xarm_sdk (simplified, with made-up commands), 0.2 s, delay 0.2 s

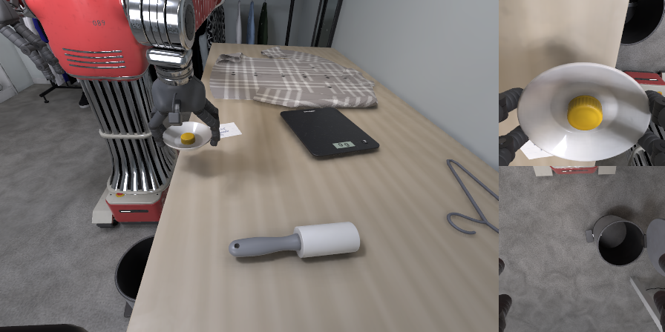R 505 34 967, 0 0 -100, 0 100 0, 126, tips 18 -74 147, 18 74 147, -18 74 147, -18 -74 147. L 621 415 875, -26 -1 -97, 4 -100 0, 97, tips 19 58 147, 18 -55 147, -18 -54 147, -18 57 146. Camera 1062 513 1159, -76 7 -64, 5 100 5
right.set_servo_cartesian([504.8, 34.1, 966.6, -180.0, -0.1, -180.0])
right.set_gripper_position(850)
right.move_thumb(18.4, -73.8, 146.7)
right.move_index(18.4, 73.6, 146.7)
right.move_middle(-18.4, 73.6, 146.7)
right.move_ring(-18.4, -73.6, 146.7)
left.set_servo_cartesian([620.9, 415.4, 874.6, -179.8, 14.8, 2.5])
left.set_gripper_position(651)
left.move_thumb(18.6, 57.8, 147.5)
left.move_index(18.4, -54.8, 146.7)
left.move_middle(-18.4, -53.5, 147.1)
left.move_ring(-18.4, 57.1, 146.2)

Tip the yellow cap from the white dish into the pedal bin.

right.set_servo_cartesian([504.8, 34.0, 966.6, -180.0, -0.1, -180.0])
left.set_servo_cartesian([630.1, 307.7, 876.7, -179.9, 15.0, 13.1])
left.set_gripper_position(551)
left.move_thumb(18.4, 50.6, 147.9)
left.move_index(18.4, -39.4, 147.3)
left.move_middle(-18.4, -39.5, 147.9)
left.move_ring(-18.4, 38.5, 147.1)
